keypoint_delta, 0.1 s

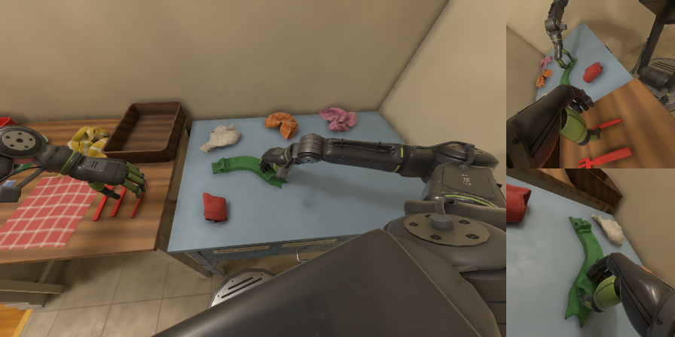R 64 533 390, -2 100 0, -75 -2 66, 36, tips 15 21 125, 21 72 125, 4 73 125, -12 73 122, -27 75 110. L -359 441 247, 0 100 -1, -99 0 -16, 44, tips 15 -17 124, 21 -76 126, 4 -76 125, -13 -77 122, -28 -79 109. Base. Head -22 52. Camera 1374, 0 79 61, 100 0 0

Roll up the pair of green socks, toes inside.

R500501500504499497497499503t500494500i500506500m500505500r500506500l500506500 L500500500496500499505500501t499500500i500500500m500500500r500500500 B500500500 E501500
